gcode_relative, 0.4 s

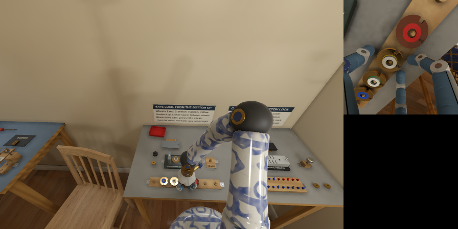R 363 91 23, 1 -1 -100, -99 -12 0, 51, tips 0 -58 147, 19 11 147, -18 11 146. Base. Camera 25 154 805, 77 3 -64, 4 -100 0

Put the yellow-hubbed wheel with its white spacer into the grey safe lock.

G91 G1 X0.0 Y0.0 Z0.0 A0.0 B0.0 C0.0 S37.7
M100 (thumb) 0.0 8.3 0.0
M100 (index) -7.5 -3.4 0.3
M100 (middle) 5.2 -3.2 0.2
